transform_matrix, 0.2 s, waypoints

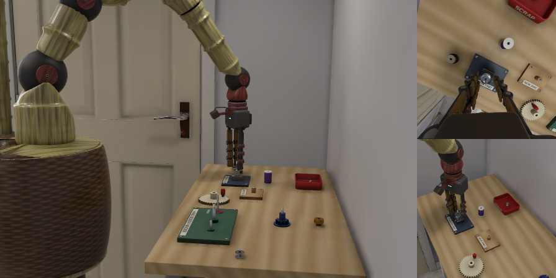R 643 -92 70, 1 0 -100, -25 -97 0, 37. Base. Camera -414 -1369 453, 58 79 -18, 81 -59 0
matrix: 0.968 -0.249 0.007 0.643 -0.249 -0.968 -0.001 -0.092 0.007 -0.001 -1.000 0.070; gripper: 0.037
base: 0.000 0.000 0.000

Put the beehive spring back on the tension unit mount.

matrix: 0.968 -0.249 0.008 0.644 -0.249 -0.968 -0.001 -0.093 0.009 -0.001 -1.000 0.090
